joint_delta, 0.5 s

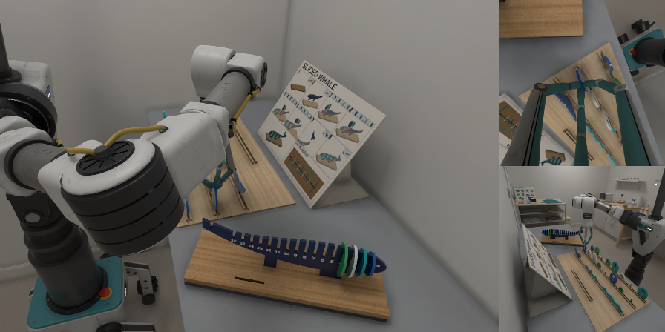R joints 125 57 -103 114 -74 92 116, 458 -197 935, 0 0 -100, -50 86 0, 1, tips 0 -7 198, 8 5 200, -5 1 198. Torso joints 225. Base. Camera 321 -785 1429, 29 76 -59, 95 -32 5

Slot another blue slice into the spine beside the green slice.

R572483526443569575476502t500511496i483489492m515496494 B500500500
